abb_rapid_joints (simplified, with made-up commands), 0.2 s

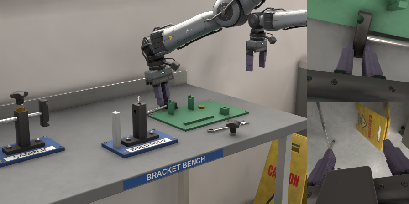R joints 23 4 9 62 1 -86 -10, 553 -335 57, 0 0 -100, 0 -100 0, 94. L joints 38 7 5 33 -31 -80 13, 561 281 31, -17 -7 -98, 16 98 -10, 20. Torso joints 662. Base. Camera -630 1628 557, 65 -70 -28, -74 -68 -1
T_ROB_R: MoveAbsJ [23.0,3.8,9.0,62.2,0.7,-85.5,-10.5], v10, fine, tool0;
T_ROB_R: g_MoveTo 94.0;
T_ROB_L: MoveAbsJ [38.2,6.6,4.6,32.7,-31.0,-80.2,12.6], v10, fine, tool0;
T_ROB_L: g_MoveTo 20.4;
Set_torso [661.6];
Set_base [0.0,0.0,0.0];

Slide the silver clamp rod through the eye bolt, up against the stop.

T_ROB_R: MoveAbsJ [22.9,3.8,9.0,62.3,0.7,-85.5,-10.5], v10, fine, tool0;
T_ROB_L: MoveAbsJ [36.8,6.4,5.9,36.2,-32.8,-82.0,13.8], v80, fine, tool0;
T_ROB_L: g_MoveTo 0.1;
